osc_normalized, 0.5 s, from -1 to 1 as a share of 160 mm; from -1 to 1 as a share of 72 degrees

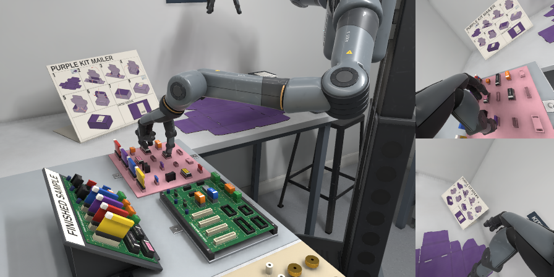R 507 -196 1239, 0 0 -100, 100 0 0, 96, tips 17 -13 122, 29 106 123, 6 107 125, -18 107 121. L 541 407 923, 4 -2 -100, -96 26 -5, 56, tips 16 -10 124, 27 -83 125, 6 -83 124, -13 -40 67. Base. Camera 159 1225 1342, 26 -88 -41, -96 -28 0

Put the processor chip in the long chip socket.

[0.000, 0.000, 0.000, 0.000, 0.000, 0.000, -1.00, 0.000, 0.000, 0.000, 0.000, 0.000, 0.000, 0.000, 0.000, 0.000, 0.000, 0.000, 0.000, 0.450, -0.452, -0.092, 0.008, 0.012, -0.354, -0.17, 0.000, 0.000, 0.000, 0.000, 0.000, 0.000, 0.000, 0.000, 0.000, 0.000, 0.000, 0.000, 0.000, 0.000, 0.000]
